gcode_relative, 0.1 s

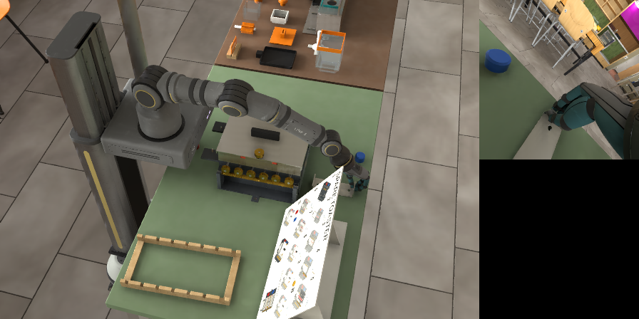R 686 25 20, -5 0 -100, 100 1 -5, 0, tips 13 32 104, 19 43 105, 4 43 105. Base. Camera 665 -1107 1458, -19 61 -77, 96 27 -3

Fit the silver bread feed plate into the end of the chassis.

G4 P0
